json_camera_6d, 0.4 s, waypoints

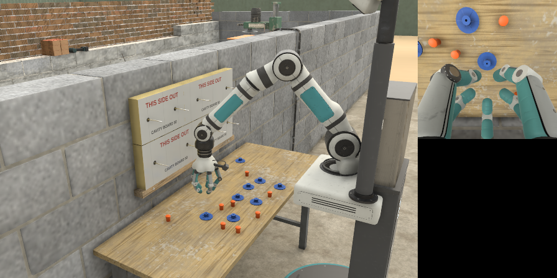R -14 205 1554, 2 94 35, -100 4 -6, 41, tips 0 -29 146, 27 -9 146, 17 23 146, -17 23 147, -27 -9 147. Base. Camera 882, -2 -94 -35
{"arm": {"position": [-0.014, 0.205, 1.554], "rotation": [0.071, 0.350, -0.934, -0.997, 0.044, -0.060], "gripper": 0.041, "thumb": [0.000, -0.029, 0.146], "index": [0.027, -0.009, 0.146], "middle": [0.017, 0.023, 0.146], "ring": [-0.017, 0.023, 0.147], "little": [-0.027, -0.009, 0.147]}, "base": [0.000, 0.000, 0.000]}

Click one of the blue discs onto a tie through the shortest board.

{"arm": {"position": [-0.012, 0.270, 1.579], "rotation": [0.071, 0.350, -0.934, -0.997, 0.044, -0.060], "gripper": 0.042, "thumb": [0.000, -0.029, 0.146], "index": [0.028, -0.009, 0.146], "middle": [0.017, 0.023, 0.146], "ring": [-0.017, 0.023, 0.147], "little": [-0.027, -0.009, 0.147]}, "base": [0.000, 0.000, 0.000]}
